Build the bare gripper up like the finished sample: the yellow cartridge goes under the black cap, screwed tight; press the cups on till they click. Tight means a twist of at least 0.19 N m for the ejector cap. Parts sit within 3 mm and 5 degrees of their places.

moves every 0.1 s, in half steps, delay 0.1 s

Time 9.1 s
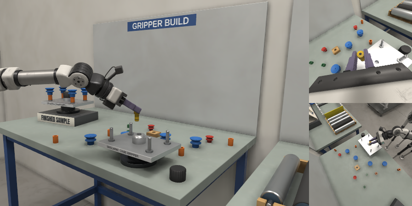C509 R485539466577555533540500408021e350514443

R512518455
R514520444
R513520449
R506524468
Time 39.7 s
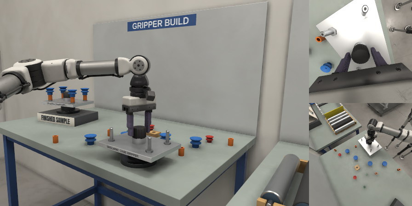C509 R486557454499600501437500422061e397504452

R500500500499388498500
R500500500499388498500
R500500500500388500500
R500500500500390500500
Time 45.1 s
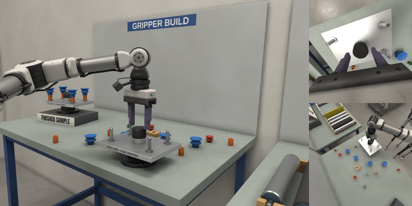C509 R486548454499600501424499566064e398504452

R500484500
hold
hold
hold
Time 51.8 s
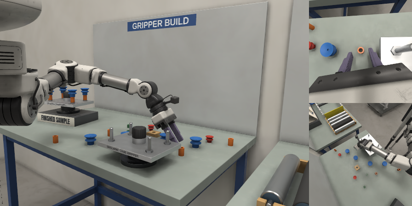C509 R525572468551582475457499410048e411508508

R517524494
hold
hold
hold
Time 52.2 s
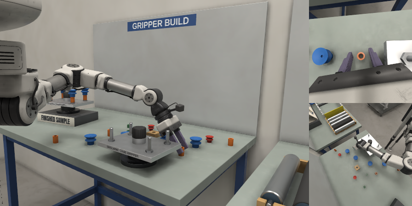C509 R527577467551582475456499410048e413510508

R500500500500500500460
R500500500500500500460
R500500500500500500460
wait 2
R500500500500500500462
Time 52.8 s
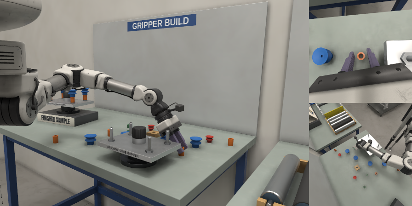C509 R527577467551582475456499410024e413510508

hold
hold
R500494500
R500482500
R500466500
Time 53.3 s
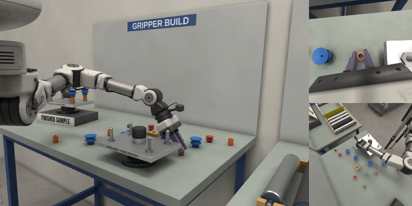C509 R527576467551582475456499410021e413510508

R499456499
R500456500
R500466500
R501480499
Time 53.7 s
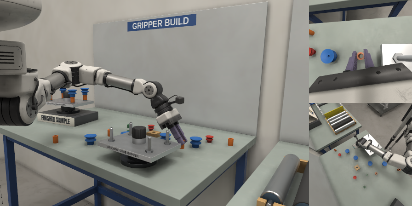C509 R527568467551582475456499410021e412506508

R500492500
hold
hold
hold
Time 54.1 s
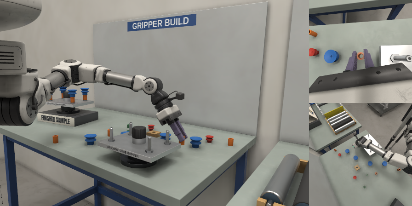C509 R527566467551582475456499410021e412506508

R501484499500496500500
R500468497500490500500
R495456487501480501500e494458489
R489456479501472501500e494462489
R487462472500466500500e495470490
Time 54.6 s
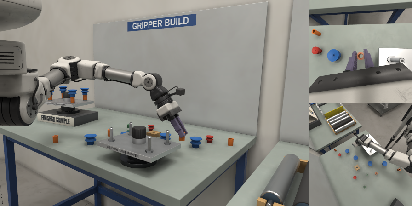C509 R527560465553583480465500406021e411499506

R487470469500464497500e498478493
R486474468500464500500e505484494
R486472468500464500500e511488494
R486472471500464500500e517492494
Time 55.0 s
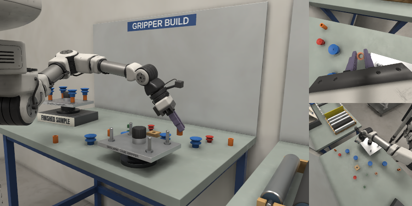C509 R524553460556583494489500401021e412495504

R486470471500464500500e525494493
R484468470500466500500e529496494
R484466470500468500500e532498494
R488470475500476500500e528498493
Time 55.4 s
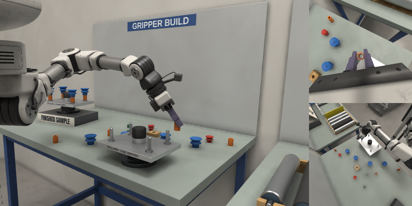C509 R521547454556582508514500401021e417495503

R491476481500484500500e522500493
R494488489500490500500e514500497
R498496496500496500500
R500500500
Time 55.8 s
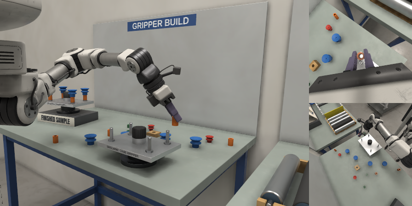C509 R519543450555582514525500403021e420494502

hold
hold
R482504505e488522510
R466510510e478544521
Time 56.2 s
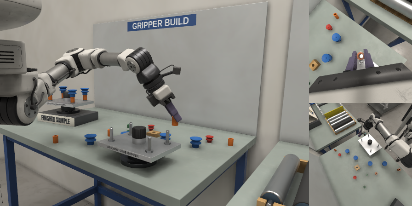C509 R518543450555582514524501403021e419496503

R466516510e477542519
R480518507
R492518503
R497516500
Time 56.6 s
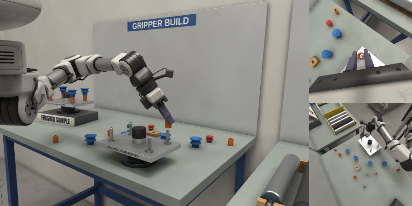C509 R513546452555582514524500403021e416502506

R500516500
R500518500
R500512500
hold
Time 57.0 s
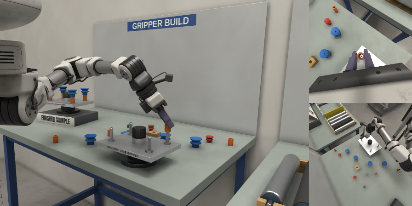C509 R513550452555582514524500403021e416503506

R500500500
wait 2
R500510500
R500520500
R500532500
R500536500
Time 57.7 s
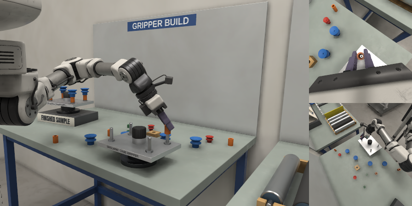C509 R513552452555582514524500403021e416505507

R500532500
R499524499500500500517
R499514499
hold
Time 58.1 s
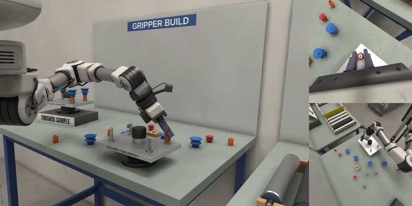C509 R513558452555582514525500403020e417507507

hold
hold
hold
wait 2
R494478500
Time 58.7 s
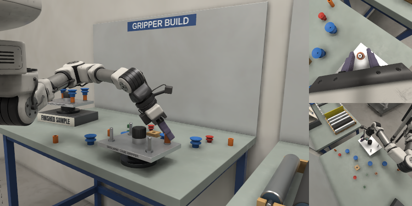C509 R513558452555582514524500403037e417507507

R490458499
R492448500
R502456504
R526470519500502497500
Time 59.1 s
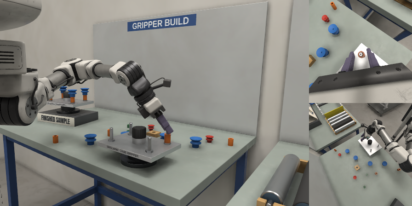C509 R512551452555582514525500403037e415503506

R550486535501502493500
R573504550502502491500
R588516558504502487511
R595522562505504486500
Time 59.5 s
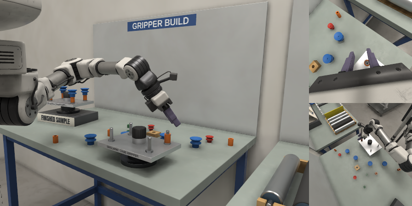C509 R523549459559580514523500403037e418507507

R596524564504504484500
R595526562504504484500
R595528562502504483500
R593528564503504481500
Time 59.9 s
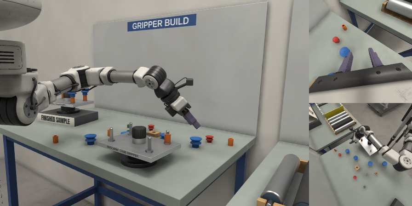C509 R542554472567573514521500402048e425515507

R591528567505504483500
R591528567505504483500
R589528568504504484500
R584528568502504486500e543534485
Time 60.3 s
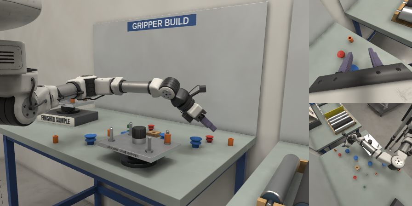C509 R561560485575565514518500402048e432524505

R577526564502502489500e539528484
R560520552501502490500e535520486
R541514538501502493500
R521506522
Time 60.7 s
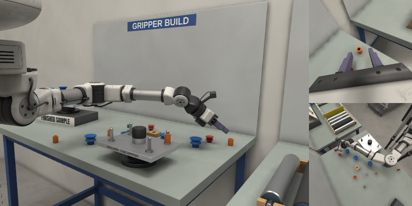C509 R575565497580559513516500401048e439528502

hold
hold
R500500500
hold
R504508501
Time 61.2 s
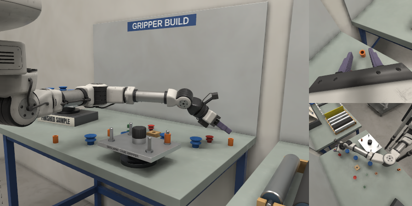C509 R577565498580558513515500401048e440529502

R511520499
R521536500
R526544502
R526544502
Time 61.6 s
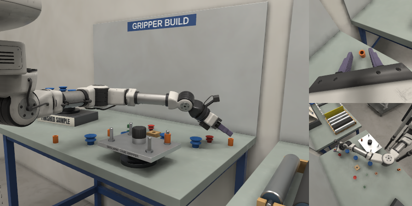C509 R580570499580558513515500401048e444532500

R520536502
R513522501
hold
hold
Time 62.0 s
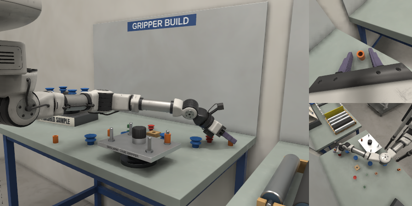C509 R583576499580558513515500401048e446535498

hold
R500500500500500500460
R500500500500500500460
R500500500500500500460
R500500500500500500460
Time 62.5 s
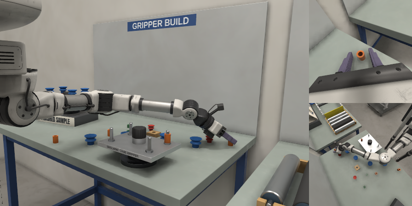C509 R583576499580558513515500401035e446535498

R500500500500500500472
hold
R500494500
R500482500
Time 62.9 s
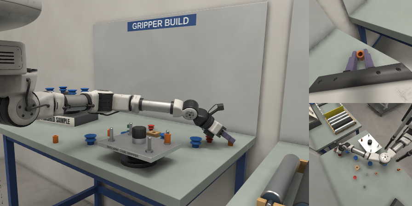C509 R583576499580558513515500401021e446535498

R500466500
R500456500
R500456500
R500466500
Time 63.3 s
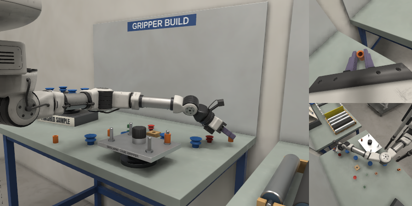C509 R583569499580558513515500401021e446531498

R500480500
hold
hold
hold
